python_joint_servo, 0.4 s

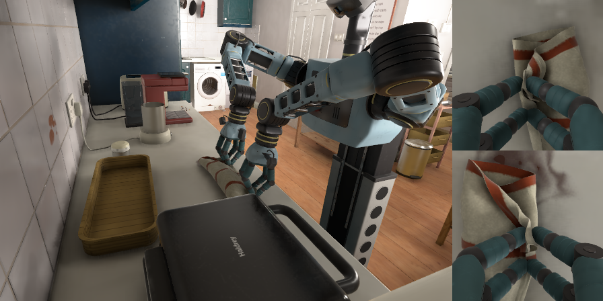R joints 118 34 -125 124 -92 61 74, 410 -106 44, 19 0 -98, -96 -21 -19, 0, tips 19 -5 130, 19 10 131, -19 5 131, -19 -7 131. L joints 121 30 -127 122 -90 58 73, 413 93 44, 20 0 -98, 95 -24 19, 0, tips 19 5 130, 19 -11 131, -19 -6 131, -19 6 131. Torso joints 718. Base. Camera 729 670 442, -34 -85 -40, -93 36 3
right.servo_j([2.067, 0.588, -2.184, 2.160, -1.603, 1.069, 1.295])
right.gripper.move(0.000)
right.move_thumb(0.019, -0.005, 0.130)
right.move_index(0.019, 0.010, 0.131)
right.move_middle(-0.019, 0.005, 0.131)
right.move_ring(-0.019, -0.007, 0.131)
left.servo_j([2.104, 0.515, -2.215, 2.134, -1.566, 1.019, 1.281])
left.gripper.move(0.000)
left.move_thumb(0.019, 0.005, 0.130)
left.move_index(0.019, -0.011, 0.131)
left.move_middle(-0.019, -0.006, 0.131)
left.move_ring(-0.019, 0.006, 0.131)
torso.move(0.718)
base.move(0.000, 0.000, 0.000)

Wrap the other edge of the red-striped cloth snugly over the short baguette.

right.servo_j([2.156, 0.639, -2.118, 2.238, -1.505, 1.148, 1.291])
right.gripper.move(0.030)
right.move_thumb(0.019, -0.023, 0.131)
right.move_index(0.019, 0.022, 0.131)
right.move_middle(-0.019, 0.023, 0.131)
right.move_ring(-0.019, -0.021, 0.131)
left.servo_j([2.194, 0.566, -2.148, 2.208, -1.468, 1.097, 1.274])
left.gripper.move(0.030)
left.move_thumb(0.019, 0.023, 0.131)
left.move_index(0.019, -0.022, 0.131)
left.move_middle(-0.019, -0.022, 0.131)
left.move_ring(-0.019, 0.022, 0.131)
base.move(0.000, 0.000, -0.001)
